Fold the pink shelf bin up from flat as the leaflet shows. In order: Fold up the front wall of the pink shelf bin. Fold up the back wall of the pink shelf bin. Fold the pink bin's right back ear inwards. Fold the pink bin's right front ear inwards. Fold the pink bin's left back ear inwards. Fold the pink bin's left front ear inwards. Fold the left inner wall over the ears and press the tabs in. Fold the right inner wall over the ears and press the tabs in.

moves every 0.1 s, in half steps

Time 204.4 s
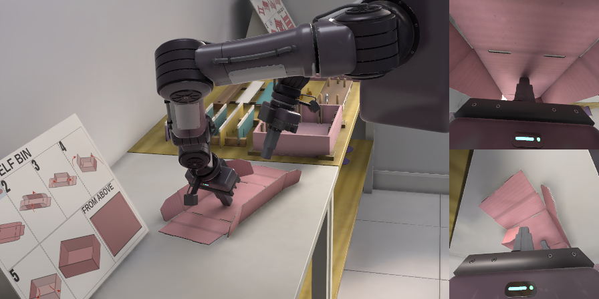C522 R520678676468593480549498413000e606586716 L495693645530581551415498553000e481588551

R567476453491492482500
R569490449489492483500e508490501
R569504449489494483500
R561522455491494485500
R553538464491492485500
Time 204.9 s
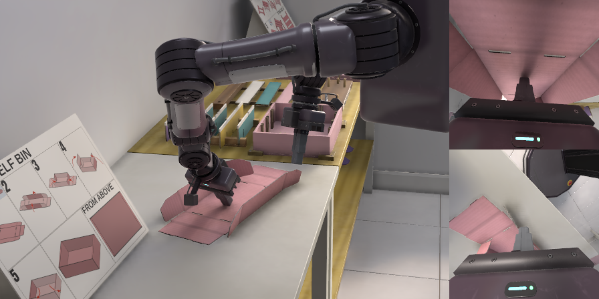C522 R538679663484594469553482417000e609585716 L495693645530581551415498553000e481588551

R529548482491492485500
R506548498491494485500
R498528501494496489500
R500508500
R501500502
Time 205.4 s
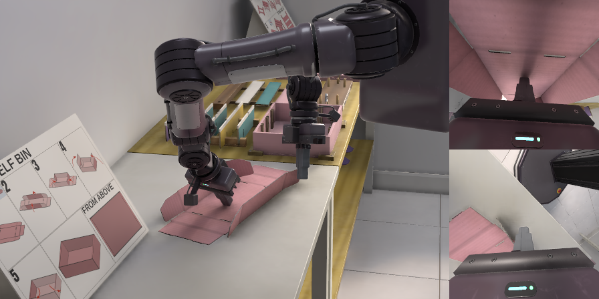C522 R540687661494593464554472421000e604589715 L495693645530581551415499553000e481588551

hold
R499500508
R486504541
R470508572
R451502564e466492496
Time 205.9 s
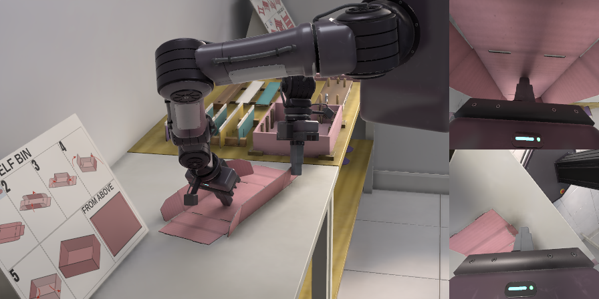C522 R536688672494593464554472420000e603588715 L495693645530581551415498553000e481588551

R435496537e447492490
R432494510
R435494488
R447498468
R462502454
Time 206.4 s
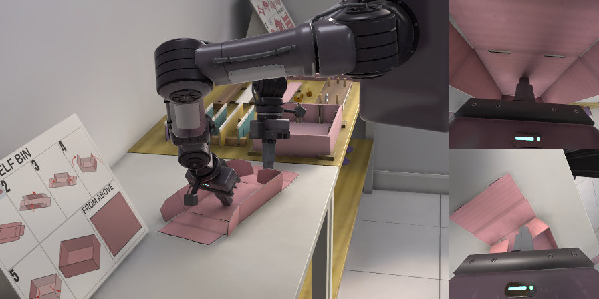C522 R519687670495593464554472421000e589588712 L495693645530581551415499553000e481588551

R480508442
R495510438
R508512448
R513510465
R511506481
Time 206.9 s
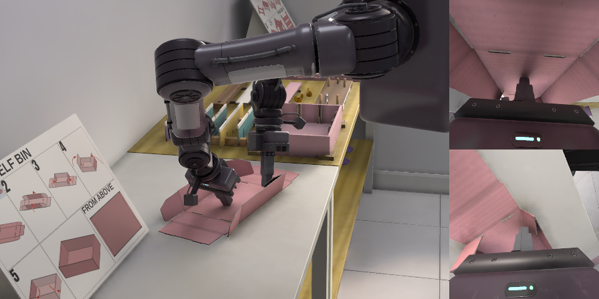C522 R518690657494593464554473420000e584592709 L495693645530581551415498553000e481588551

R504504499
R492506539e498490501
R490510571
R510508578
R530502568502498499540
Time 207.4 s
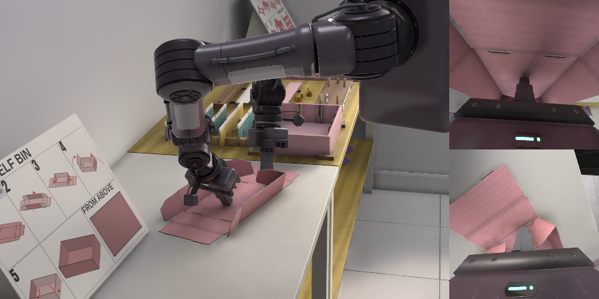C522 R519692671494593464554472421000e586591711 L495693645530581551415499553000e481588551

R521472547507492502540
R495440526509486505540
R472428504512482506540
R462438487514480505540
R453464466512480506540e443472479
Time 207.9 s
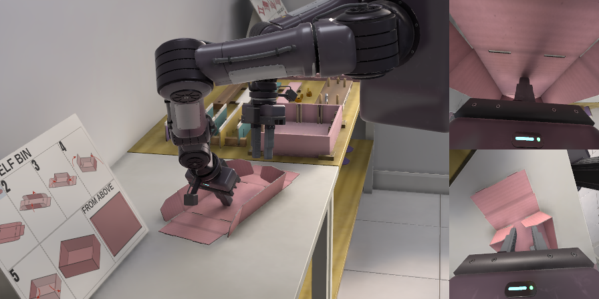C522 R515677674495596473567483427039e586583712 L495693645530581551415498553000e481588551

R449492451511480504540e431490467
R459528453511480504540e435512465
R473556465512482506539e446524466
R488566481512482506500e464526473
R498564491512482506500
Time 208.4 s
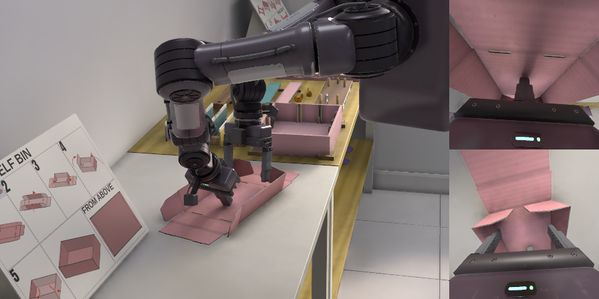C522 R506686664495598482578493438100e571585703 L495693645530581551415499553000e481588552

R502556499511482507500
R501542502511482507500 L506512498496496501500
R503522500508488504500 L501482507493484501500
R502512499 L493444513490470500500
L474414505491462502500e495450474
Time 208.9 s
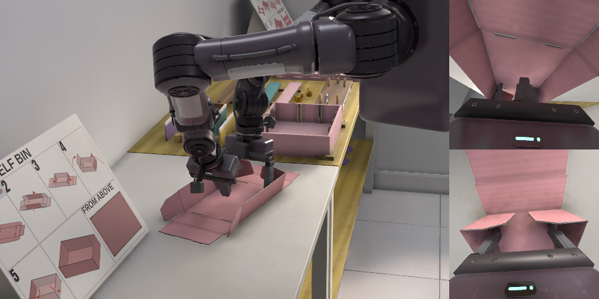C522 R506694664493599489585500448100e568588701 L494686647522583551408500539000e481586550

L460412488491462502500
L435444482493462501500
L410480482493462501500
L399498484493462501500
L399506487491462502500e500498513
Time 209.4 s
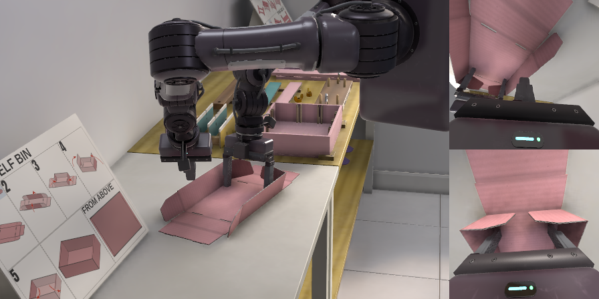C522 R506694664493599489586500448100e568588701 L472676642502587549400501503000e480579543

R504512499498500501500 L407518488491464502500
L421532490493466501500
L457550493496474501500
L489552496497486502500
L503534498498494501500
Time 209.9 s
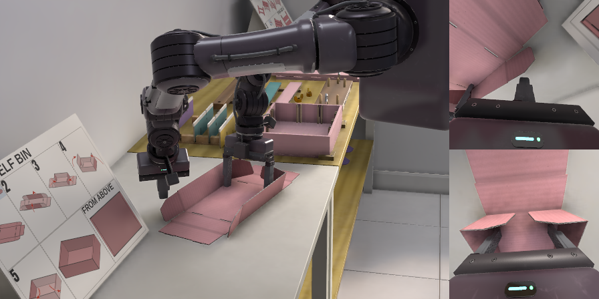C522 R506694664493599489586500448100e569587701 L458687641491590543402500480000e480584548

hold
hold
hold
R506514501 L508504461501486494500e500498467
R507514502 L521508426502470486500e501500433
R507516502 L547502430504466482500e504502431
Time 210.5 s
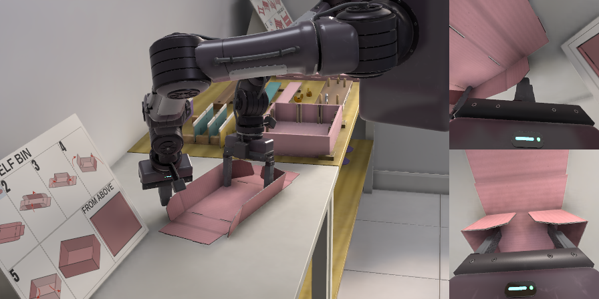C522 R506694664493599488586500448100e569588701 L460688633490590543405505468000e480584541

L569496459505466484500
L574494494505466484500
L566496517504466482500
L555500535504466482500
L543504545503466485500
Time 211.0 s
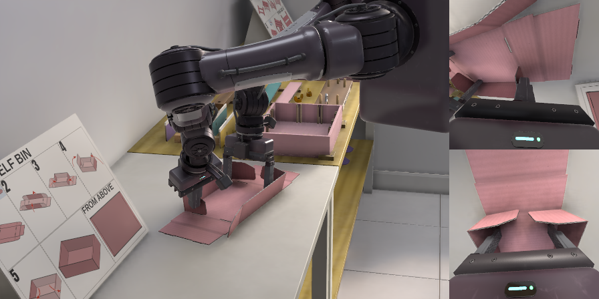C522 R506694664493599488586500448100e569588701 L478687631490589544423521440000e481588535

L525506554503466485500e498520552
L508510559504466482500e500522558
L496510551505468484500e503524546
L489510534505472486500e503520530
L491506517503484490500
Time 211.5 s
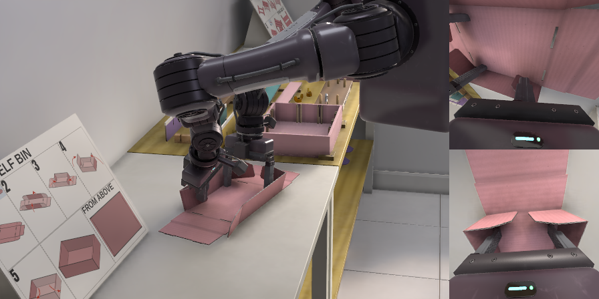C522 R506694664493599488586500448100e569588701 L479690644490589544449533421000e482594547

L497504500500494497500
L507504467
L510508434
L490510425
L473504432e504484446
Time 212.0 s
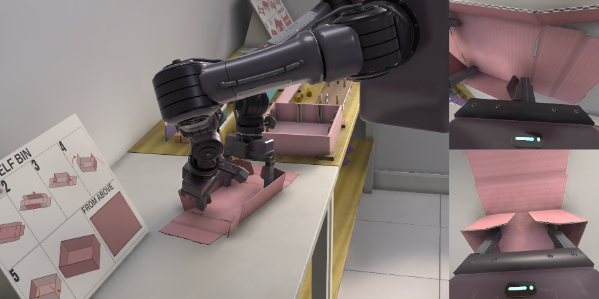C522 R506694664493599488586500448100e569588701 L479692633490589543452534419000e482594536

L492474451497504492500e502474463
L524442469492506486500e499466473
L545434473491506485500e500466480
L556442471491508485500
L565458467489508483500
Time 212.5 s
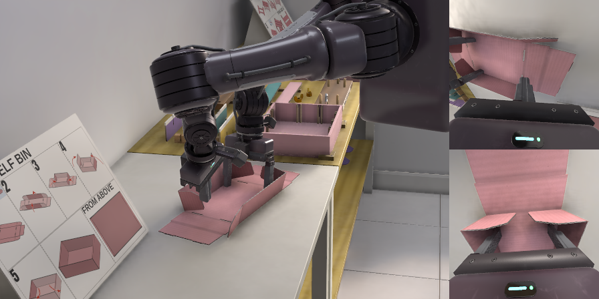C522 R506694664493599488586500448100e569588701 L485679622502592538451534420000e483586527

L573476466489506483500
L578490467489506483500
L580502466489508483500e500498497
L571522468491508485500e500504503
L556538471491506485500
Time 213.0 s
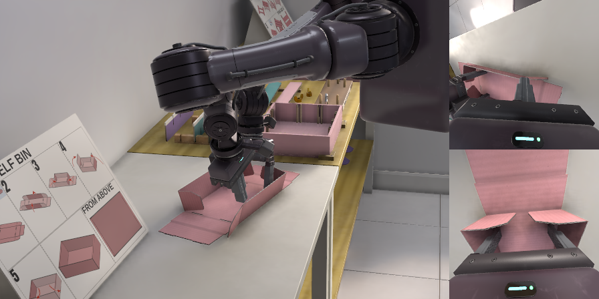C522 R506694664493599488586500448100e569588701 L503677613517594529451534420000e483585524

L531548484489506483500
L499548496491506485500
L455534494495504491500
L421516493
L422502510
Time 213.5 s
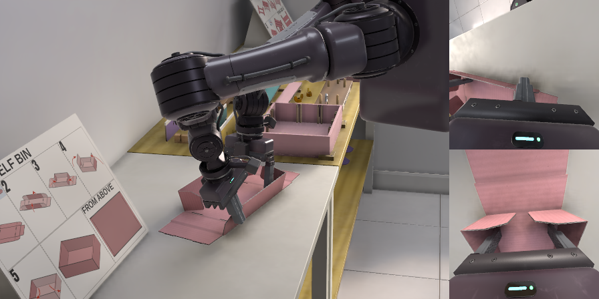C522 R506694664493599488586500448100e569588701 L502688609529593522452534419000e483589528

L437494533e489492544
L462492555
L482494568
L503500566
L521502560
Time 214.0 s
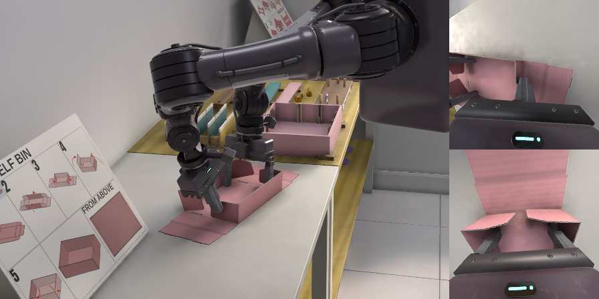C522 R506694664493599488586500448100e569588701 L490687623529593522452534419000e481589542

L538506546
L547510534
L545510518e502508522
L536510507
L521506501
